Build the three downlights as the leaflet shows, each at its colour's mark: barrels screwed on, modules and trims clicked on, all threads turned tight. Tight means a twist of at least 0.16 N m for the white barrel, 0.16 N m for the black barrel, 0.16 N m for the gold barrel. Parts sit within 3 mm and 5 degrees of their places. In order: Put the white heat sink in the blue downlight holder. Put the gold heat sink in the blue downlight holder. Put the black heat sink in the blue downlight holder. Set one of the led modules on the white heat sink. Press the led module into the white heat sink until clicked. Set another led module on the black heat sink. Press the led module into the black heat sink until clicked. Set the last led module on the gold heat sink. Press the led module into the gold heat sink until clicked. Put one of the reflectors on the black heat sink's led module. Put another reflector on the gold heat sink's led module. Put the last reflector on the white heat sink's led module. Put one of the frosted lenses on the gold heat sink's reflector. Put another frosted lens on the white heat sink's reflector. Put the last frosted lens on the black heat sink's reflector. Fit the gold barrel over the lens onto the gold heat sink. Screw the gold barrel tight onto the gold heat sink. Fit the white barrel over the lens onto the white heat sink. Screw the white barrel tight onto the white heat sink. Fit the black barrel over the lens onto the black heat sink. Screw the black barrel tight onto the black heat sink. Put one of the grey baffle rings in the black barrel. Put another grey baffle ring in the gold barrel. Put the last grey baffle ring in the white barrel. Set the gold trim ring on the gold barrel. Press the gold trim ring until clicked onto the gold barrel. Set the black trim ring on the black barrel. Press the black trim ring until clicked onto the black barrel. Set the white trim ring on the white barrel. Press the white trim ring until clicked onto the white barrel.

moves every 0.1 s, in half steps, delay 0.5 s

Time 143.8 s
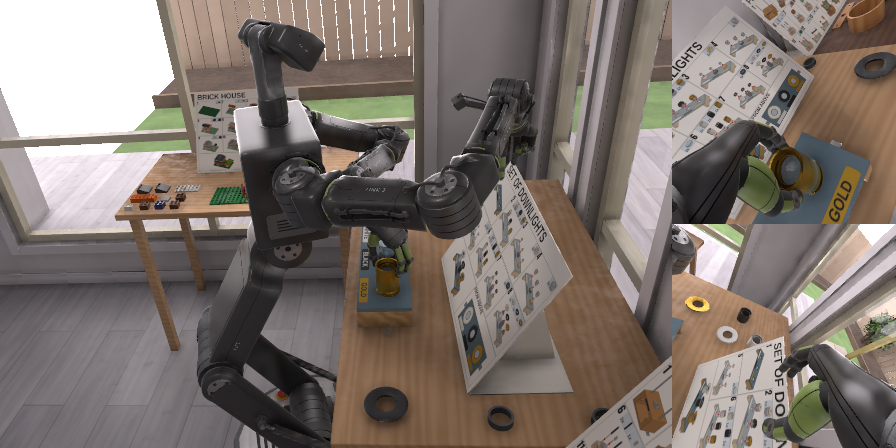C532 R582645531500600500547500588065t515507624i524587625m506587626r490540566l478539559e535618448 L513704522497600499420498559051t515487624i523421625m506422625r490457556l478458551e523662609

L497498503t500478496m501509498
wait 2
L498498501500530500500
L497498500501564502500
L497500500501588502500
L497500500501602502500e509428545
L496498501501598502500e514416525
L496498501500586503500
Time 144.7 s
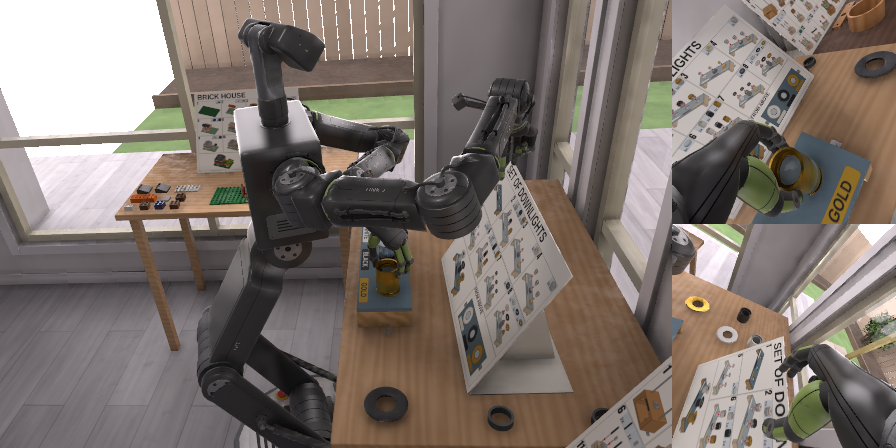C532 R582645531500600500547500588065t515507624i524587625m506587626r490540566l478539559e535618448 L513704522497600499421498561051t514487624i523421625m507421625r490457556l478458551e523661611

L494498500500578503500
L494498500500578503500
L494498500500580503500
L493498501500584503500e499556459
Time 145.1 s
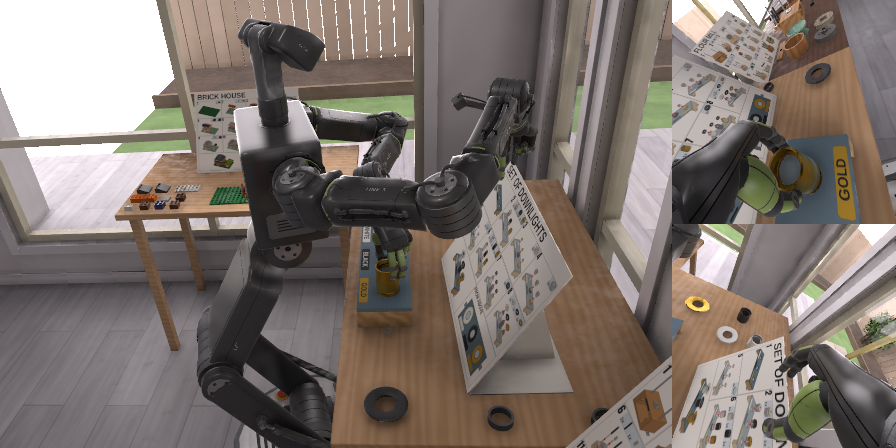C532 R582645531500600500547500588065t515507624i524587625m506587626r490540566l478539559e535618448 L513704522498600502475498597051t514487624i523421625m507421625r490457556l478458551e525647620

L493498501501594502500e497562439
L494498502501606502500
L493498501500614500500t503479497m499510498
L493498501498612501500t502485498i500508499m500507498
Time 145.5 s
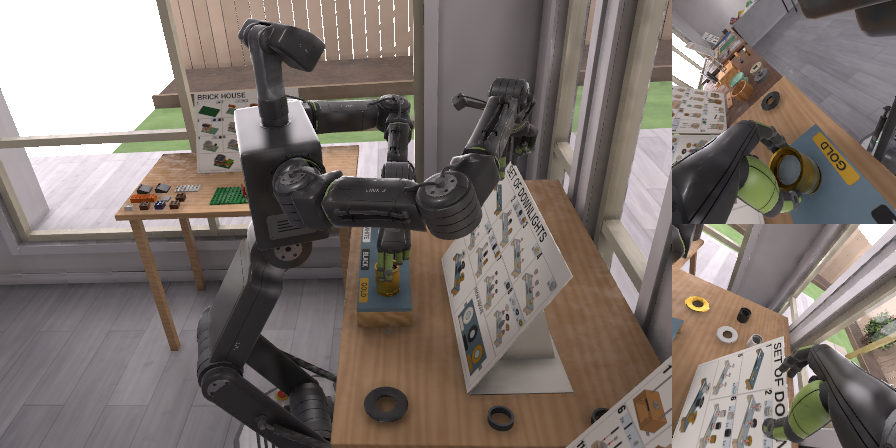C532 R582645531500600500547500588065t515507624i524587625m506587626r490540566l478539559e535618448 L513704522498600503532498595051t514487624i523421625m507421625r490457556l478458551e526644616

L493496501501596502500t500496500i500502500m500502500e497488410
L494496502501570502500t499501500i500498500m501498500
L495496504500512500500t499502500i500496500m500496500
L498498504500454497500t499504500i500494500m500494500e504502539
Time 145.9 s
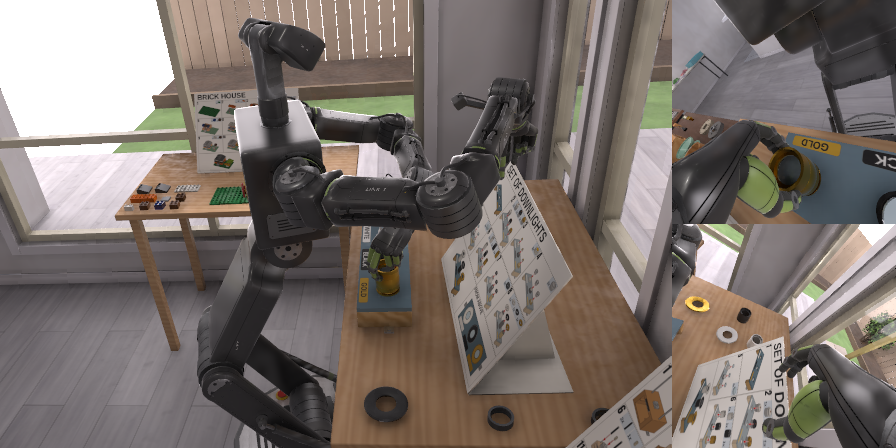C532 R582645531500600500547500588065t515507624i524587625m506587626r490540566l478539559e535618448 L512704522500600503586498550051t513487624i523421625m507421625r490457556l478458551e526653600

L501500504500414497500t500503500r500501502l500501501
L503500503500396497500t501502500r500502506l501502505e502506594
L503502503497388497500t502500500r500502505l501503505
L501500502497388497500t501499500r500503505l501501506
